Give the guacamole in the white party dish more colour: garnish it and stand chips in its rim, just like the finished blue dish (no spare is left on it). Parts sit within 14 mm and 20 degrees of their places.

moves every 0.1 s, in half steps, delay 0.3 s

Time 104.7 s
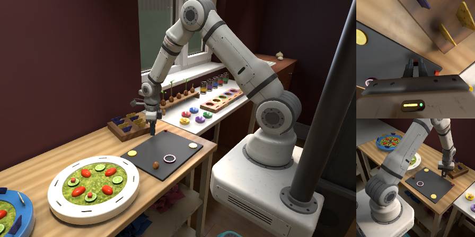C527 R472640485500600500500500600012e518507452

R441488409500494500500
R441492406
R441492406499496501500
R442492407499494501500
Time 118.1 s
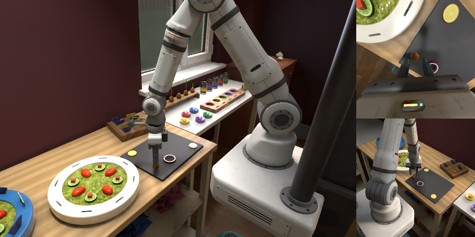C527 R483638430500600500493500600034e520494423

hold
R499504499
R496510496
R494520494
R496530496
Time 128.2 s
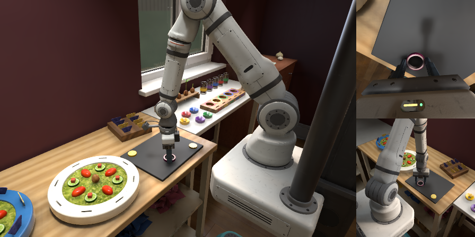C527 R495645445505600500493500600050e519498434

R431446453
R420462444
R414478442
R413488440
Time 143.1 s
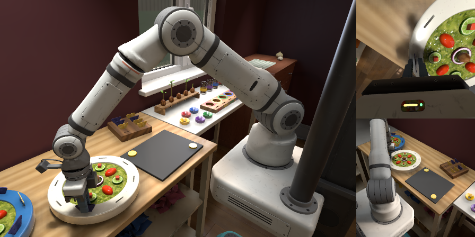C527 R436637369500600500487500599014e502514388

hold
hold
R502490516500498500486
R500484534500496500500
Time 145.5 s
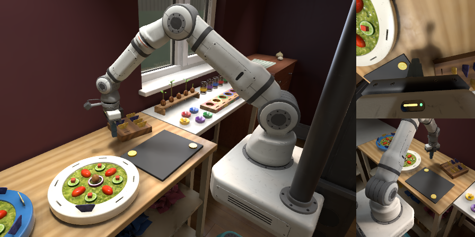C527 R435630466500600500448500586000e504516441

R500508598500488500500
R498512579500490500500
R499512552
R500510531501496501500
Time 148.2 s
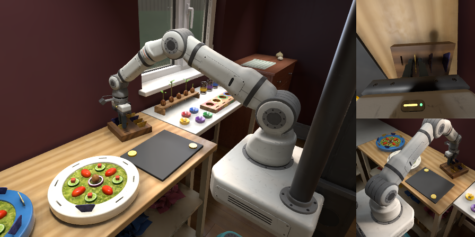C527 R435641499500600500434500575014e502533458

R501500499500500500492
hold
hold
hold
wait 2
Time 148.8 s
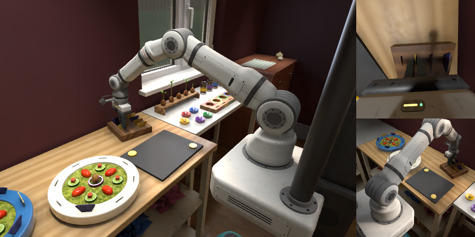C527 R435641499500600500434500575002e502533458

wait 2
R500486500
R500472500
R500452500
R499438496
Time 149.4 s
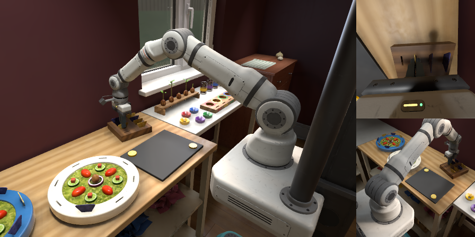C527 R435641499500600500434500575002e502533458

R494434472501510499500
R491446441501520499500
R485466413500528500500
R482484398500532500500
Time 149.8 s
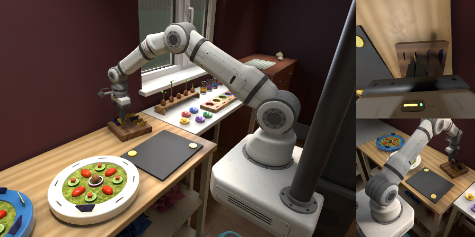C527 R435630499500600500435500576002e504528457

R482496393499534499500
R480500391499534499500
R480500391500534500500
R480500391500534500500
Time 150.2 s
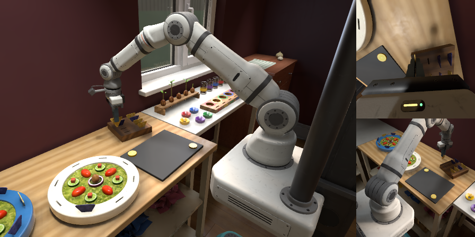C527 R431624480500600501452499588002e504519447

R482502393500534500500
R482502393500534500500
R482502393500534500500
R480500391500534500500
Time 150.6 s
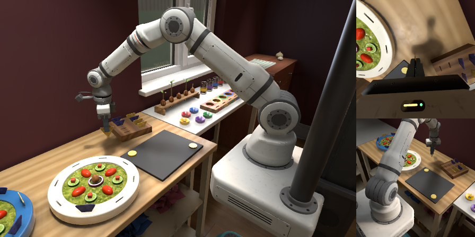C527 R427624455500600501478500598002e502515433

R482502393499534499500
R480502394499534499500
R480502394500534500500
R480502391500534500500
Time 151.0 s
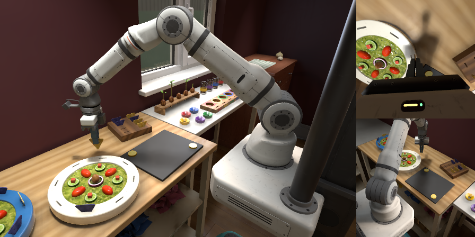C527 R423625432500600501502499600002e499515421

R480502391499534501500
R479502393499534501500
R482502393500534500500
R483504394500534500500
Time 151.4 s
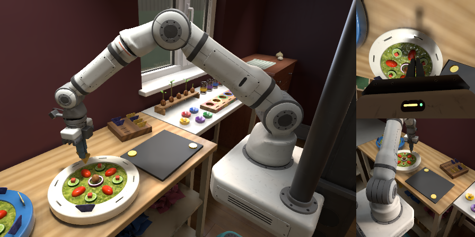C527 R418625410500600500527500596002e497517410

R483506403500532500500
R483508414500528500500
R486512431500522500500
R491514446500518500500
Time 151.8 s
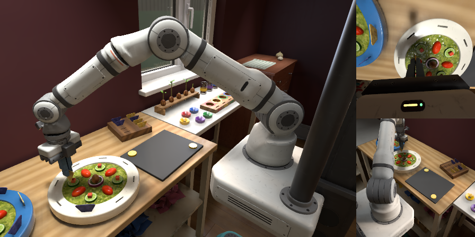C527 R415626388500600500549500587002e495522398

R495512468499512501500
R498510484499506501500
R499506496
R499502499
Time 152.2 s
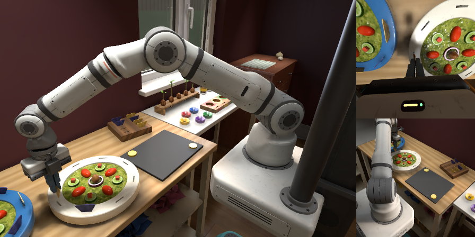C527 R412629376500600501560500580002e493527392

R500500500
hold
hold
hold
R501504501
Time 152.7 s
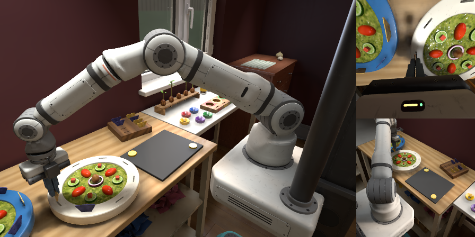C527 R412630376500600500561500579002e493528392

R501508504
R501508504
R501506501
R501508499
R501510499
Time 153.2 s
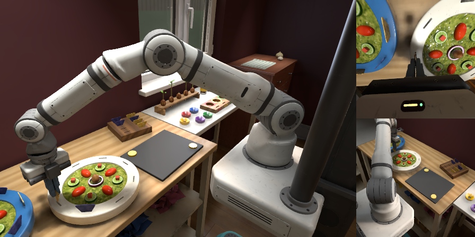C527 R412631376500600500561500579002e492528392

R500508500
hold
R500500500500502500500
hold
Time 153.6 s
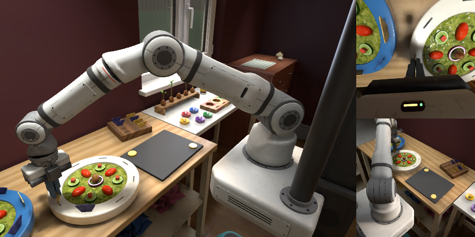C527 R412632376500600500561500579002e492529392

hold
R500504500
R500510500
R500518500
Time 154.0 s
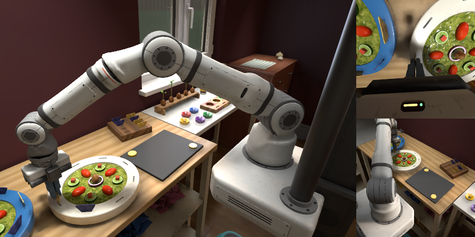C527 R412633376500600500562500579002e492529392

R500520500
R500516500
R500510500
hold
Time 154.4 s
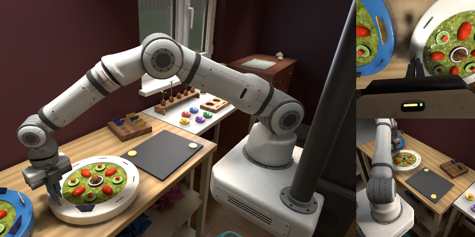C527 R412636376500600500562500579002e491531392

hold
hold
R503500500500500500512
hold
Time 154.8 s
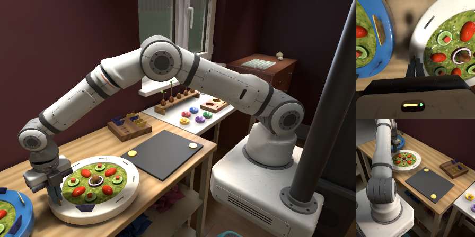C527 R412637376500600500562500579002e491532392

R500500500
hold
R500488500
R500470500
R500466500
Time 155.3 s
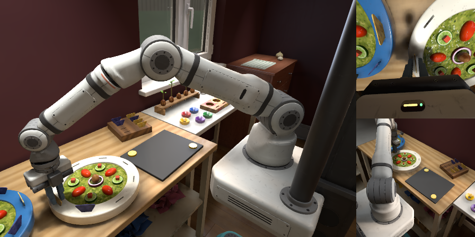C527 R412637376500600500562500579014e491532392

R500480500
hold
hold
hold
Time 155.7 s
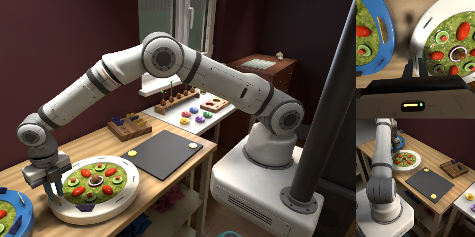C527 R412632376500600500562500579014e492529392

R504492513500494500486
R510484530500488500500
R519482552500484500500
R526488570500480500500
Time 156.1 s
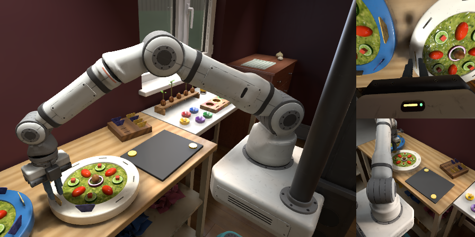C527 R413632376500600500561500579014e492529392

R531492589500474500500
R534496600500470500500
R537498603500468500500
R537500603500468500500
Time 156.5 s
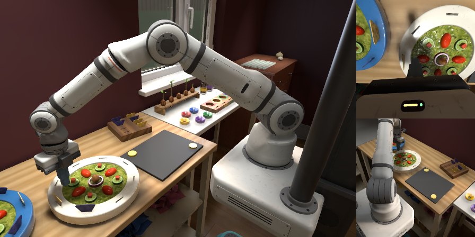C527 R417629388500600500551500586000e495523397

R537500603500470500500
R537500603500470500500
R535500604500470500500
R535500604501468499500
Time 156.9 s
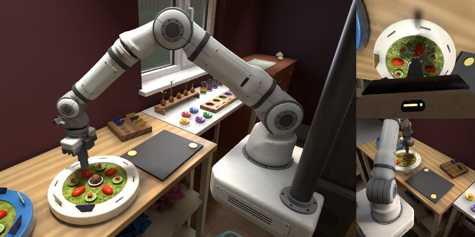C527 R425629412500600500527500596000e499514411

R535502604501468499500
R537502603500468500500
R537502603500470500500
R537500603500470500500
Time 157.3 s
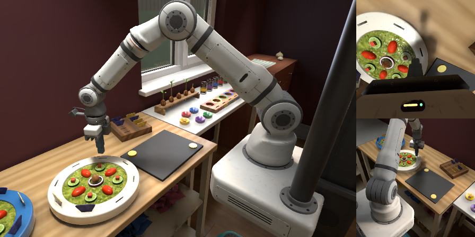C527 R432629431500600500508500600000e502512420

R537500603500470500500
R537500603500468500500
R537502603501468501500
R535502604501468501500
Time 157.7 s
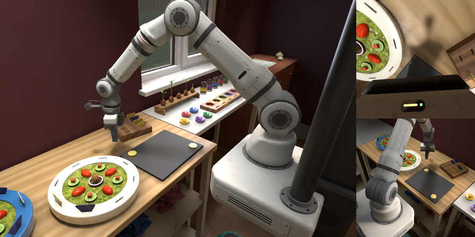C527 R440630456500600499483501599000e506510434

R537502603501470499500
R535502604501470499500
R534504603500468500500
R534506600500470500500
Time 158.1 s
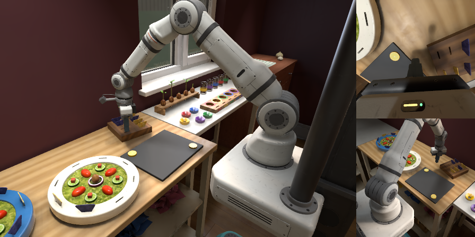C527 R448630477500600500461500592000e510511446

R531506589501474501500
R526510570501478501500
R518510548500484500500
R510512530500490500500
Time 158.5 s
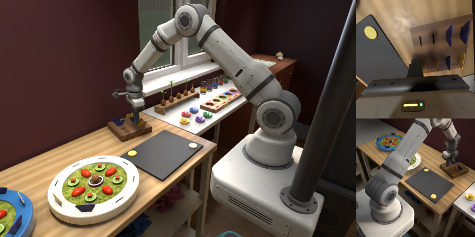C527 R454631496500600499444501583000e513514454

R504508513
hold
hold
hold
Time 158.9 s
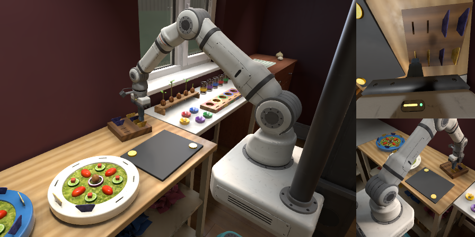C527 R458634505500600499436500577000e515517461

R500500500501500499514
hold
R500500500500500500500
hold
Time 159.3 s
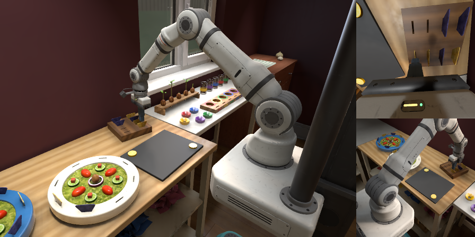C527 R458634505500600500436500577000e515517461

hold
hold
R500510497
R501520499
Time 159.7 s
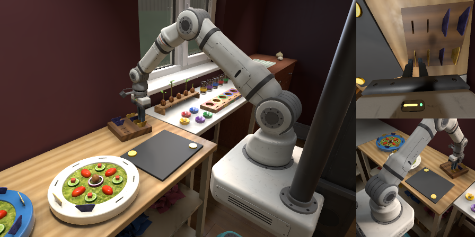C527 R458634505500600500436500577014e515517461

R501526499
R500524500
R500520500
R500512500
hold
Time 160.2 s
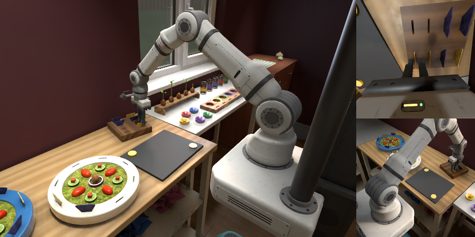C527 R458638505500600500436500577014e513520462

hold
hold
R501500499
hold
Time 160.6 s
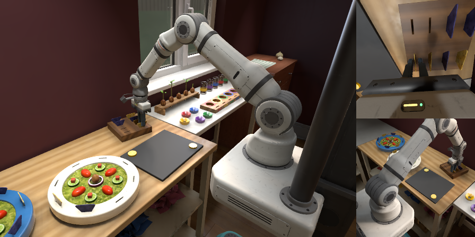C527 R458640505500600500436500577014e513521462

hold
hold
R501500499500500500492
hold
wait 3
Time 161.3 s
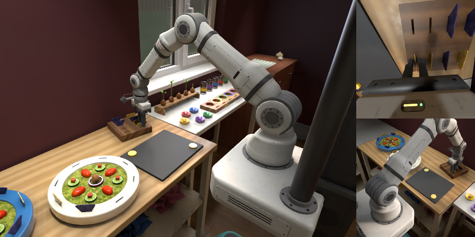C527 R458640505500600500436500577014e513520462

hold
R500492500
R500482500
R500464500
R500448500
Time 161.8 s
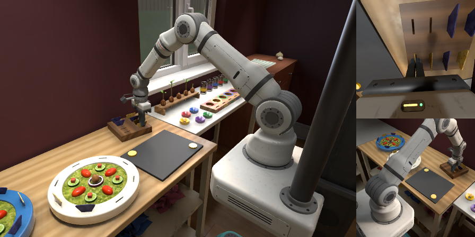C527 R458640505500600500436500577002e513520462

R500444477500498500500
R499452438500496500500
R500468402500496500500
R501482390500494500500
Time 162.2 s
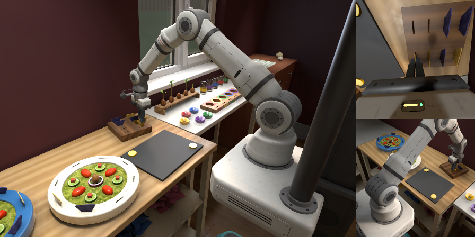C527 R458632505500600500436500577002e516515459

R503494385500494500500
R501498384500494500500
R501498384499494499500
R501498384499494499500
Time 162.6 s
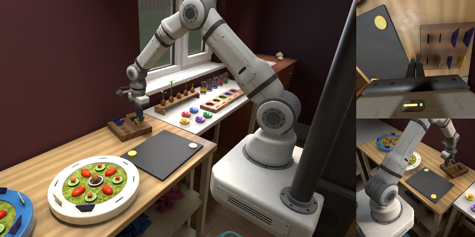C527 R458626485500600500433500574002e517505447

R501500384
R501500384500496500500
R500498385500494500500
R500500385499494501500
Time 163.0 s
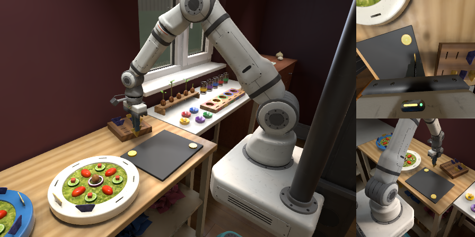C527 R458626461500600500430500571002e517500434

R501500384497494500500
R501500384499494499500
R500498385500494500500
R500500385500494500500
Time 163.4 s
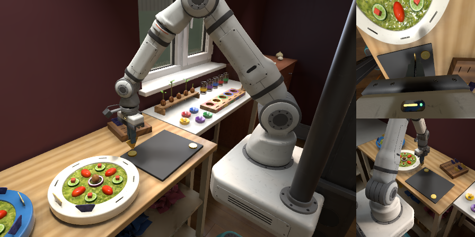C527 R458626439500600501428499569002e517497425

R501500384500494500500
R501502384499494499500
R500502391497494500500
R500504400
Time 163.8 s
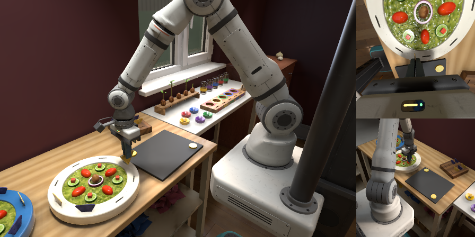C527 R458626412500600501424499566002e517496409

R500508417500496500500
R501512434500496500500
R501512456
R500512475
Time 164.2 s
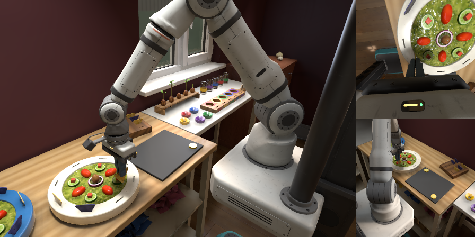C527 R458627392500600500422500563002e516497401

R500508489
hold
hold
hold
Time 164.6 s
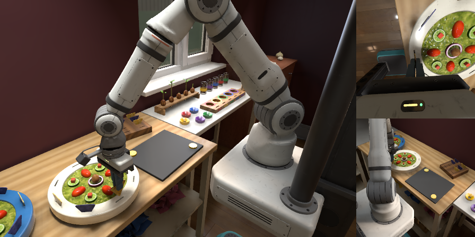C527 R458629382500600500421500562002e515499395

R500506500500498500500
R500512497
R500514497
R501514499
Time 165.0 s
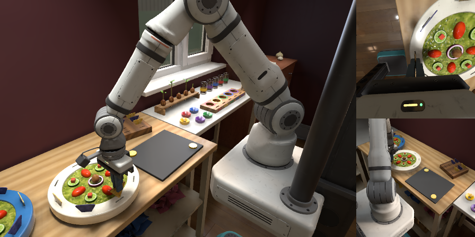C527 R458630381500600500421500562002e515499394

hold
hold
hold
R499504501
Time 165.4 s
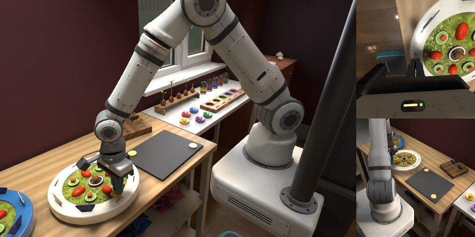C527 R458633381500600500421500561002e513501394

R497512500
R499518499
R500518500
R500516500
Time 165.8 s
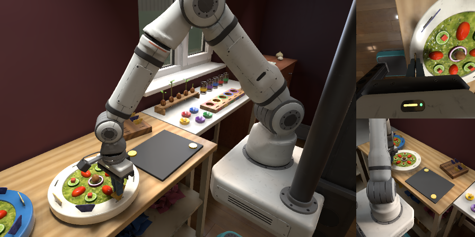C527 R458633381500600500421500561002e513501394

R500512500
hold
hold
hold
